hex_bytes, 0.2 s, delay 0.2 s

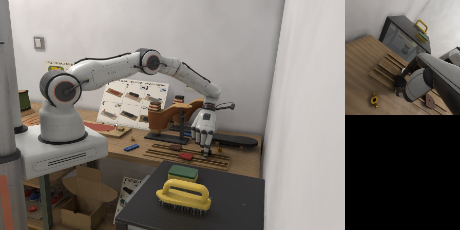R 193 548 1252, 0 100 0, -28 0 -96, 21, tips 21 37 176, 21 95 178, 9 62 94, -14 58 84, -30 58 76. Base. Camera 577, 1 29 96, 100 -5 0

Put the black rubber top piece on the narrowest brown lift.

6D08296E4800800800F5280A8107FF800800800800800800800800800800800800800800800
